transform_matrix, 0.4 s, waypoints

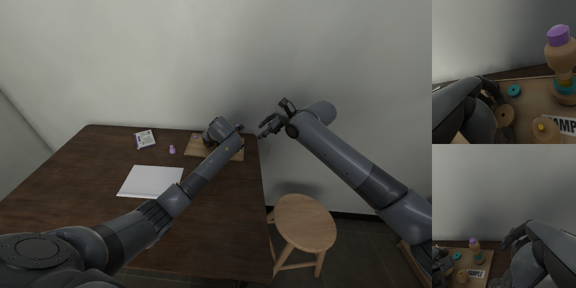R 699 52 142, -9 62 -78, 100 3 -8, 31, tips 17 13 124, 26 79 125, 6 44 75, -13 40 67. L 685 245 4, 9 -7 -99, -63 -78 0, 18, tips 18 -22 107, 26 -69 109, 6 -44 70, -13 -40 62. Base. Head 21 41. Camera 129 30 552, 70 26 -66, 35 -94 0
right matrix: 0.026 0.996 -0.087 0.699 0.787 0.033 0.616 0.052 0.617 -0.084 -0.783 0.142; gripper: 0.031; thumb: 0.017 0.013 0.124; index: 0.026 0.079 0.125; middle: 0.006 0.044 0.075; ring: -0.013 0.040 0.067
left matrix: 0.775 -0.626 0.090 0.685 -0.622 -0.780 -0.067 0.245 0.112 -0.005 -0.994 0.004; gripper: 0.018; thumb: 0.018 -0.022 0.107; index: 0.026 -0.069 0.109; middle: 0.006 -0.044 0.070; ring: -0.013 -0.040 0.062
base: 0.000 0.000 0.000
head: 0.360 0.722

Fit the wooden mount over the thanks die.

right gripper: 0.032; middle: 0.006 0.043 0.075; ring: -0.013 0.040 0.066
left matrix: 0.775 -0.626 0.090 0.685 -0.622 -0.780 -0.067 0.245 0.112 -0.005 -0.994 0.011; gripper: 0.003; thumb: 0.018 -0.024 0.106; index: 0.026 -0.065 0.108; middle: 0.006 -0.044 0.065; ring: -0.013 -0.041 0.058
head: 0.362 0.720
